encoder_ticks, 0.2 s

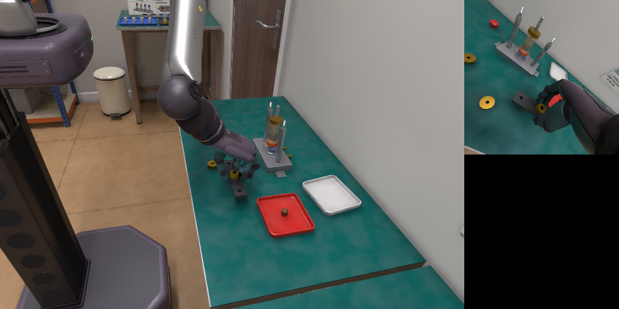R joints -16 90 -58 114 -38 -74 62, 448 -188 55, 0 0 -100, 100 1 0, 23, tips 15 28 124, 24 66 126, 6 66 125, -11 43 56, -22 42 51. Torso joints 820. Base. Camera 306 -677 485, 21 78 -59, 97 -23 5
1869,3075,1393,3343,1621,1207,2758,23,15,28,124,24,66,126,6,66,125,-11,43,56,-22,42,51,820,0,0,2048

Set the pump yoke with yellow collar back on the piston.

1809,3005,1353,3363,1558,1245,2823,8,17,44,120,23,57,123,6,59,122,-10,43,56,-22,42,52,820,0,0,2048
